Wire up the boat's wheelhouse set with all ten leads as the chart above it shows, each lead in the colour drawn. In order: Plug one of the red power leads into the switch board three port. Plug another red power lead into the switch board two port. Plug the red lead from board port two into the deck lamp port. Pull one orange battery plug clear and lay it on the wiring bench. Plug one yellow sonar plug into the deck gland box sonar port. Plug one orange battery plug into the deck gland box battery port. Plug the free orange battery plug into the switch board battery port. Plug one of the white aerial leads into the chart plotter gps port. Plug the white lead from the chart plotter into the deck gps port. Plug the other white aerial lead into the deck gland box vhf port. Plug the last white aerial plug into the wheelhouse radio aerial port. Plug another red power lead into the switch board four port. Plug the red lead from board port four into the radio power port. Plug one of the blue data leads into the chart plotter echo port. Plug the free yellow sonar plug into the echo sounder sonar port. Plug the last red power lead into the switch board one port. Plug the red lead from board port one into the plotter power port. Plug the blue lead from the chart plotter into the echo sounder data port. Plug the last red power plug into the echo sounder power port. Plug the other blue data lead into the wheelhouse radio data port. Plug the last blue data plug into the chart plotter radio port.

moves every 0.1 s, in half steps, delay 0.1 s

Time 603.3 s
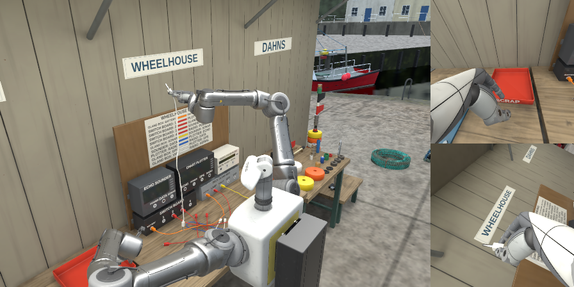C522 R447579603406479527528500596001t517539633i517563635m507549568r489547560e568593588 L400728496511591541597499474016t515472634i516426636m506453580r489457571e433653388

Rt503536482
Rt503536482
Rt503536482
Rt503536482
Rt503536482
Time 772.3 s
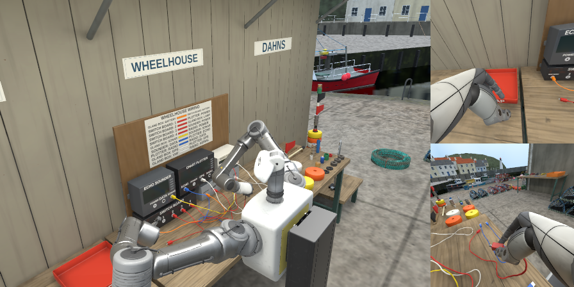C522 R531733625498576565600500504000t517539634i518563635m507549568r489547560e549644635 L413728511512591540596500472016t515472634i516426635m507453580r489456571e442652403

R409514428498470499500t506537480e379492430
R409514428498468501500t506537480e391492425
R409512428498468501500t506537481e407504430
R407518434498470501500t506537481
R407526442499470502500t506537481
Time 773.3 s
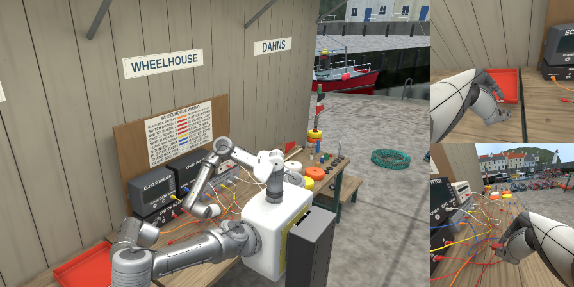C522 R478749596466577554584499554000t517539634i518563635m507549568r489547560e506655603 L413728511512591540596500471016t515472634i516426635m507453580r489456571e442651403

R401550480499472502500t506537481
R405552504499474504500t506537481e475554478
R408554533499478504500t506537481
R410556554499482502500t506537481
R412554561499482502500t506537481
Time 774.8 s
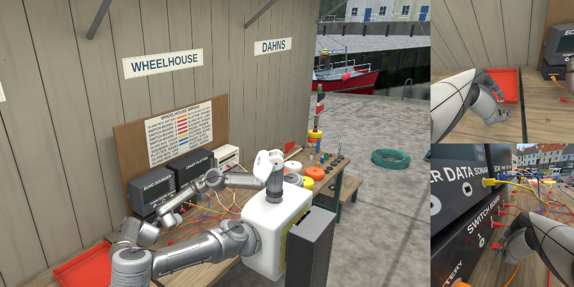C522 R424780621452577542566500575000t517539633i518563635m507549568r489547560e497691593 L413728511512591540596500471016t515472634i516426635m507453580r489456571e442651403

Rt504520492i504478491m500501498r500501498
Rt503516494i503483493m500501499r500500499
Ri501482493
R505498504m500500501
hold
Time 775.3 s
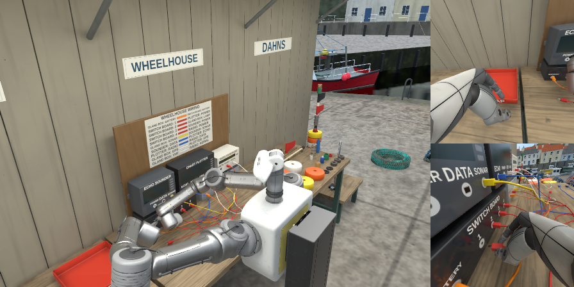C522 R424780622452577542566500575002t517538634i518564635m507549566r489547559e498691593 L413728511512591540596500471016t515472634i516426635m507453580r489456571e442651403

hold
hold
R494498505500502500500
R488496511500506500500
R486496512
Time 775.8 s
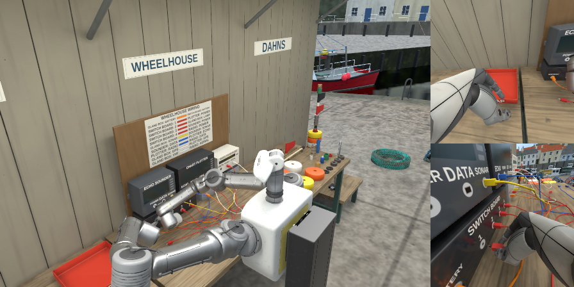C522 R423780623453577543568500574002t517538634i517564635m507549567r489547559e497693591 L413728511512591540596500471016t515472634i516426635m507453580r489456571e442651403

R488498513501504502500
R490498512
R493498510
R495496509
R496498505t504517494i503483493r500500501
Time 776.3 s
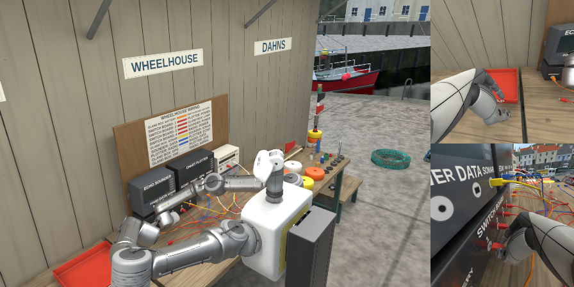C522 R420780626453577544569500572002t517538634i517564635m507549567r489547559e497696589 L413728511512591540596500471016t515472634i516426635m507453580r489456571e442651403

R499498504t505521492i504479491
Rt505525490i505475489
Rt505529488i505471486m500499501
Rt506532485i506468483
Rt507536483i508465481
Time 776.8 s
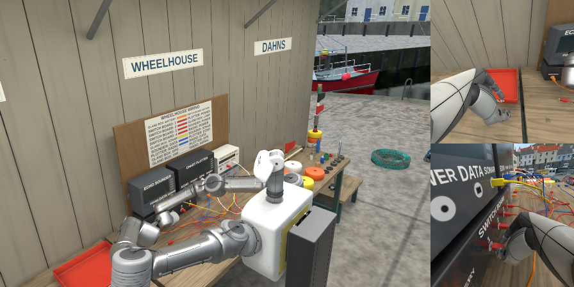C522 R419780626453577544569500572001t517539634i517563635m507549567r489547560e497697588 L413728511512591540596500471016t515472634i516426635m507453580r489456571e442651403

R499498504t507537481i508463479
R496500507t507537481
R493500510t507537481
R492500512t506536481
R492498512t506536481
Rt506536481
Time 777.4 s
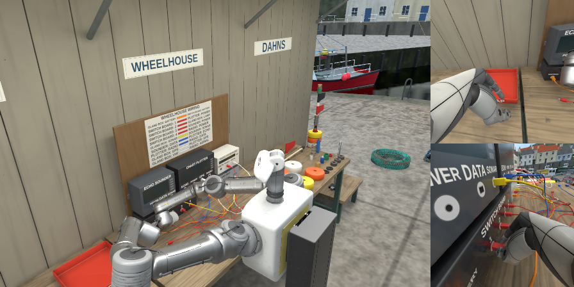C522 R418780627453577544569500572000t517540633i517564635m507548568r489547560e496699587 L414728511512591540596500471016t515472634i516426635m507453580r489456571e442651403

R495500511t506536482
R495500511t506536482
Rt505537481
Rt505537481
Rt504535482i507465481
R498500508t502518493i503482493
R501500504t500499500i500499500e501510502
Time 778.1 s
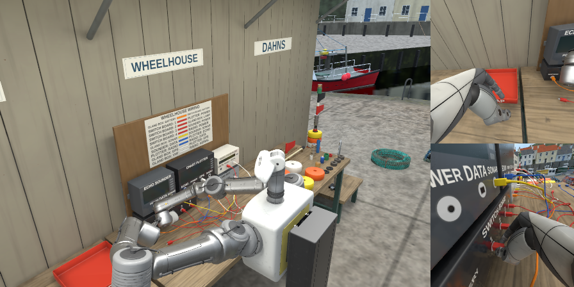C522 R418780627454577544569500572000t517540633i517564635m507548568r489547560e496699587 L414728511512591540596500471016t515472634i516426635m507453580r489456571e442651403

R501498502500500500500i500501500
Rt500499500
R502498501
Rt500499500i500501500
R507490496t499495500i500505500m500500501r500499501
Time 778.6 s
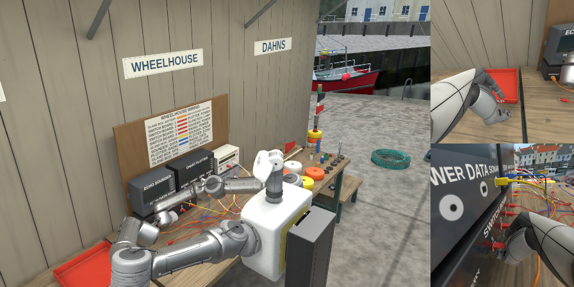C522 R418780627454577544569500572004t516537634i517567635m507548568r489547560e497699588 L413728511512591540596500471016t515472634i516426635m507453580r489456571e442652403

R512480493t498490500i499509500m500498504r500498505
R521468486m500499508r500497507
R532458476t499495500i499503500m500499505r500497507
R543450467i500499500m500500504r500499506
R558444459500502500500m499500502r500500504
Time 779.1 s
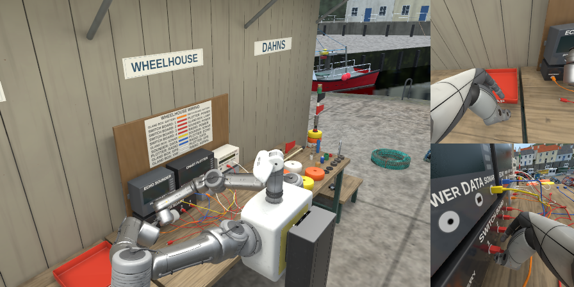C522 R421774624453576544569500573017t515528634i516575635m507547574r489544567e497690593 L413728511512591540596500471016t515472634i516426635m507453580r489456571e443651403

R568432469500510500500
R571418486499518498500t500500501m500500502
R573408501499524498500m500500502r500500501
R573404508498526499500m500500502
R573406514500530500500m500500502
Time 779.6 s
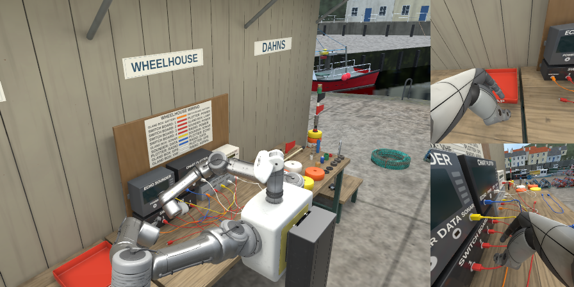C522 R440753619459576550577500564016t515528634i516574635m507546577r489544571e505666605 L413728511512591540596500471016t515472634i516426635m507453580r489456571e442651403

R574410518501532498500m500500502
R579434530501538498500m500501502e530452524
R585464549499546498500e528470525
R590486567501552498500e533494537
R592496574500556500500e533498537
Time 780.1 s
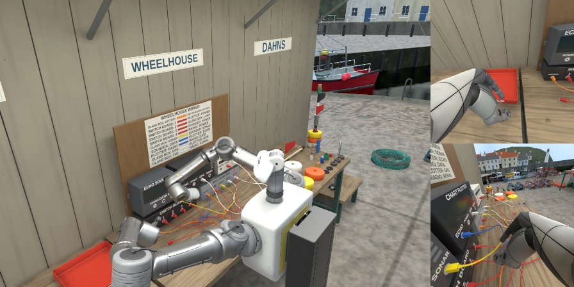C522 R461736627477577560594500535016t515528635i516574635m507547580r489544571e514654613 L413728511512591540596500471016t515472634i516426635m507453580r489456571e442651403

R594500577500558500500e533502537
R592498576500556500500e539508543
R595504571499556498500
R600512564498554499500
R603522554500550500500
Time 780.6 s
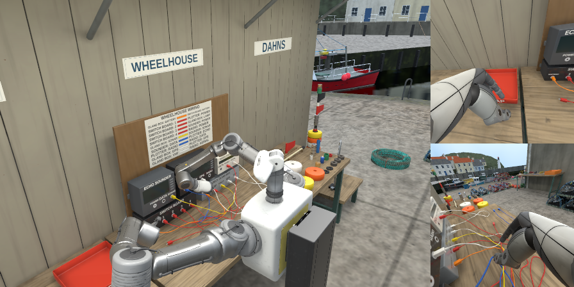C522 R486737646509577563599500485016t515528635i516574635m507547580r489544571e526656626 L413728511512591540596500471016t515472634i516426635m507453580r489456571e443651403

R604526551500550500500
R604528549501550498500
R606530549501548498500
R604532549500548500500
R602536548500548500500
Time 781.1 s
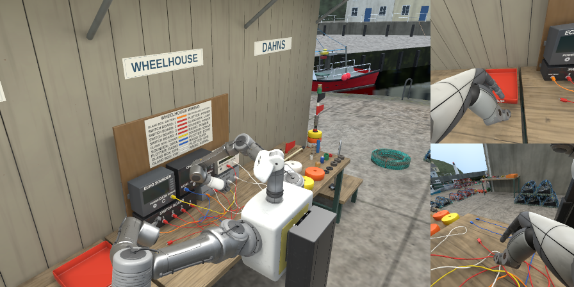C522 R514745659536577553583500444016t515528635i516574635m507547580r489544571e544664639 L413728511512591540596500471016t515472634i516426635m507453580r489456571e443651403

R590550548500542500500
R573572548500536500500
R559588545500532500500
R551598545500530500500
R542590540502526501500
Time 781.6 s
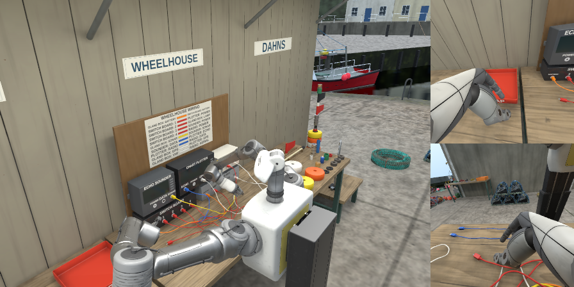C522 R533760670552577538560499420016t515528635i516574635m507547580r489544571e553676644 L414728511512591540596500471016t515472634i516426635m507453580r489456571e443651403

R536574532501522502500
R525548520501512502500
hold
R502502499
hold
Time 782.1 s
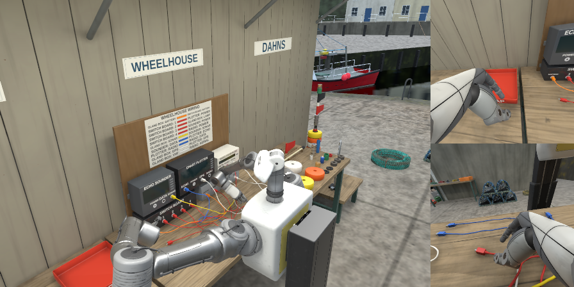C522 R541777677557577529546500411016t515528635i516574635m507547580r489544571e554693644 L414728512512591540596500471016t515472634i516426635m507453580r489456571e443651403

R502498499500500500500
hold
R506500502
R520506508
R539514516
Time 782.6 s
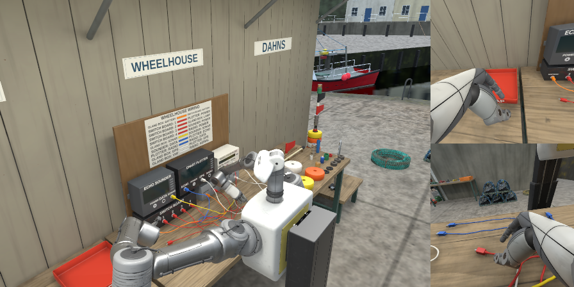C522 R542777678557577529546500411016t515528635i516574635m507547580r489544571e554693644 L414728511512591540596500471016t515472634i516426635m507453580r489456571e443651403

R556524523500498500500
R561530527
R549532523
R533530514t501503500i500498500
R515526505t501506500i500495500
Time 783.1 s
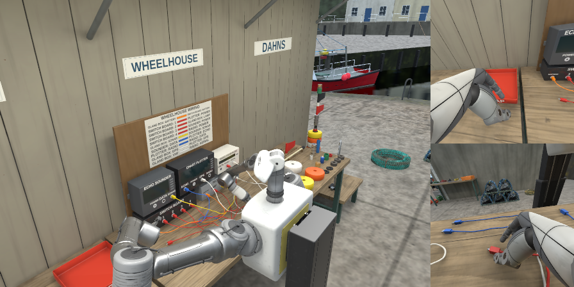C522 R554784684557577530546500411016t515528635i516574635m507547580r489544571e560698645 L414728512512591540596500471016t515472634i516426635m507453580r489456571e443651403

R506520500i500492500
R502510499t501505500i500495500
Rt501505500i501495500
Rt501505499i501495499
Rt502519494i503482494m500500498r500500498
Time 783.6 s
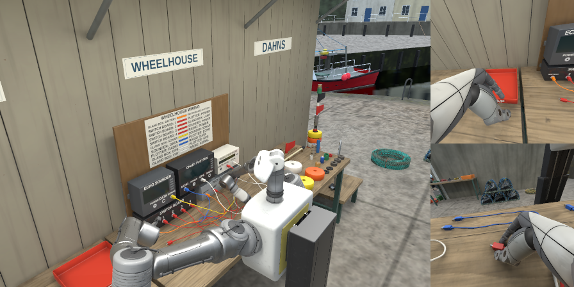C522 R555787684557576530546500411006t516535635i517566636m507547580r489544571e559701645 L413728511512591540596500471016t515472634i516426635m507453580r489456571e443651403

Rt503532486i505470486m500500496r500500497
R503498497t504535484i506467483r500500497
R503492497t504534484i506466482m500500497r500500497
R502484499t503530487i505469485m500500497r500500497
R501472498t502522491i504476490m500500497r500500497
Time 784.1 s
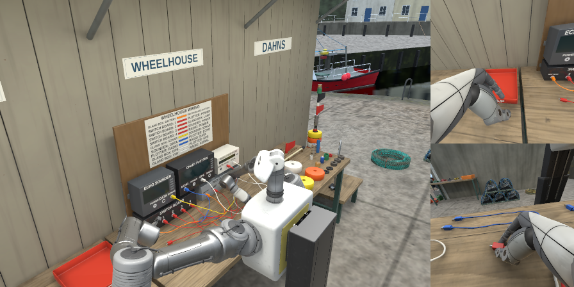C522 R556787684557576530547500411000t517539633i518564635m507547576r489544568e560700645 L414728512512591540596500471016t515472634i516426635m507453580r489456571e443651403

R502460499t501516494i502483493m500500497r500501497
R502454499t501516494m500500497r500501497
R502460499t501516494m500500497r500501497
R502474499t501517494m500500497r500501497
Rt501516494m500500497
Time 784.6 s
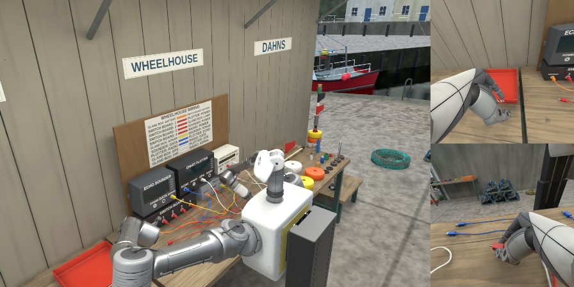C522 R556778684557577530547500412001t517538633i517564635m507548571r489545563e563691647 L414728511512591540596500471016t515472634i516426635m507453580r489456571e443651403

Rt501516494m500501497r500501498
Rt501516494r500501499
Rt501517494
Rt501517494
R503498497t501517494
Rt501517494
Rt501517494
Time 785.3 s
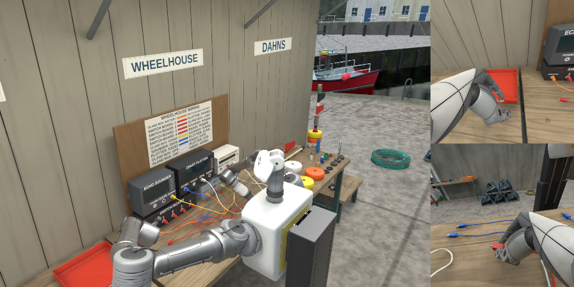C522 R556777684557576530546500411002t517538633i517563635m507549568r489546560e563691647 L414728511512591540596500471016t515472634i516426635m507453580r489456571e443651403

R501498498t501517494
Rt500517494
Rt500517494
R495482496500494500500t500517494
R483454493500486500500t500517494
R472424489499478502500t500517494
R462404486500474500500t500517494i503482493
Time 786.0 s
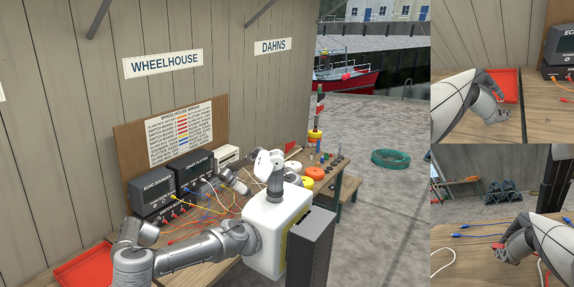C522 R552769683554577535555500416002t517538633i517563635m507549568r489546560e563683648 L414728512512591540596500471016t515472634i516426635m507453580r489456571e443651403

R456396487500470500500t501519493i504480492
R452400485500466500500t501523492i504477490
R442418484500458500500t502527489i505473487e472428483
R429442480501448498500t502530487i504469485
R417456479499442498500t503533484i504466481
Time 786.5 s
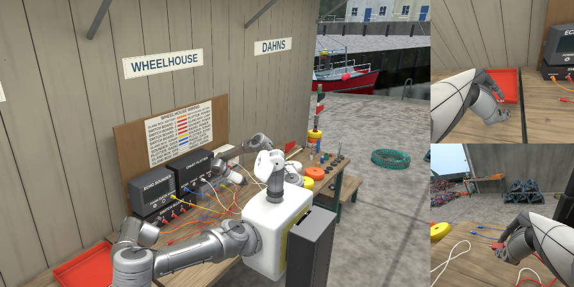C522 R539747681540577550578501437001t517539633i519563635m507549568r489546560e562665646 L414728511512591540596500471016t515472634i516426635m507453580r489456571e443651403

R415462478500440500500t502526489i504473487r500501499
R417466477500438500500t502526489
R422468474500438500500t500518494i503480492m500501499
R430476468500438500500t501520493i504478491
R441486461500438500500t502524490i505475488
